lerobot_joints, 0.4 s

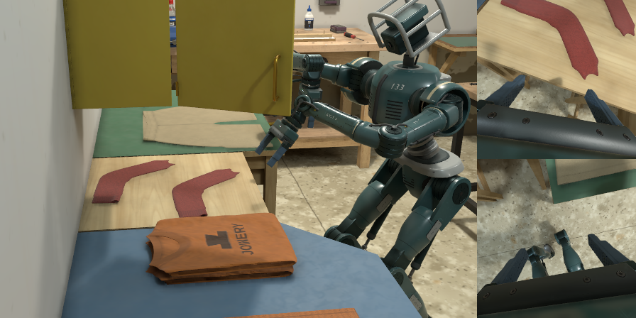R joints 103 47 -82 127 -74 103 -81, 336 -168 941, 3 -8 -100, -29 -95 6, 110. L joints 82 18 -75 87 49 -80 55, 613 22 904, 63 -11 -77, -18 -98 -1, 110. Torso joints 267. Base. Camera 1567 1673 1622, -43 -83 -36, -89 46 1
{"right_j1.pos": 103.3, "right_j2.pos": 46.9, "right_j3.pos": -81.5, "right_j4.pos": 126.8, "right_j5.pos": -74.1, "right_j6.pos": 102.9, "right_j7.pos": -81.5, "right_grip.pos": 100, "left_j1.pos": 81.9, "left_j2.pos": 18.2, "left_j3.pos": -74.7, "left_j4.pos": 86.8, "left_j5.pos": 48.6, "left_j6.pos": -79.6, "left_j7.pos": 55.4, "left_grip.pos": 100, "t1.pos": 266.5, "forward.pos": 0.0, "left.pos": 0.0, "turn_left.pos": 0.0}

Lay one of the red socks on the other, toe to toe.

{"right_j1.pos": 116.6, "right_j2.pos": 44.8, "right_j3.pos": -98.3, "right_j4.pos": 120.4, "right_j5.pos": -78.3, "right_j6.pos": 102.1, "right_j7.pos": -52.8, "right_grip.pos": 100, "left_j1.pos": 81.7, "left_j2.pos": 18.2, "left_j3.pos": -74.8, "left_j4.pos": 86.8, "left_j5.pos": 48.5, "left_j6.pos": -79.6, "left_j7.pos": 55.4, "left_grip.pos": 100, "t1.pos": 267.4, "forward.pos": 0.0, "left.pos": 0.0, "turn_left.pos": 0.0}
